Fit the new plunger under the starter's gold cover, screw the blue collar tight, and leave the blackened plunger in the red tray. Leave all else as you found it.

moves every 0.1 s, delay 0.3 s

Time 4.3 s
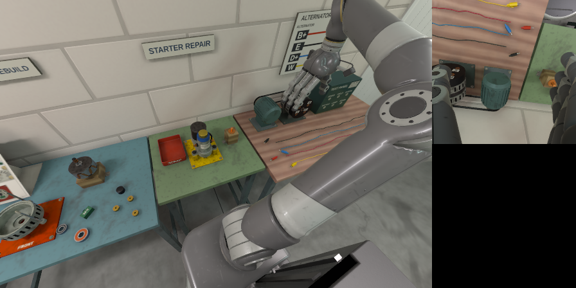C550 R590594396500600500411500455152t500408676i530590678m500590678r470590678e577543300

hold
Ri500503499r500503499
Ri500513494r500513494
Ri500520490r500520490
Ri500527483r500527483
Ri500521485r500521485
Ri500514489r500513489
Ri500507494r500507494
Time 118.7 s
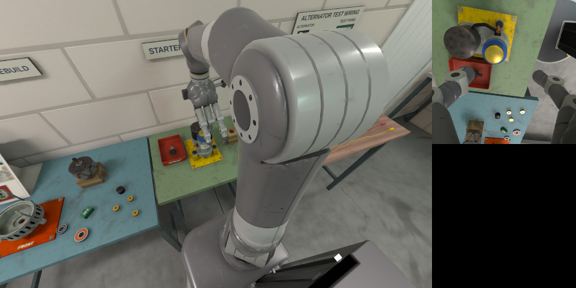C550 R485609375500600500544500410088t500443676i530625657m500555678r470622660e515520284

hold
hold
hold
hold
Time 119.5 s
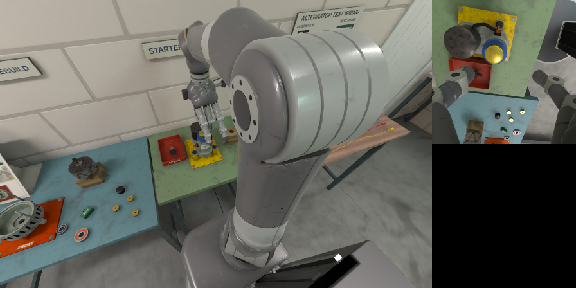C550 R485609375500600500544500410088t500443676i530625657m500555678r470624657e515520284

done
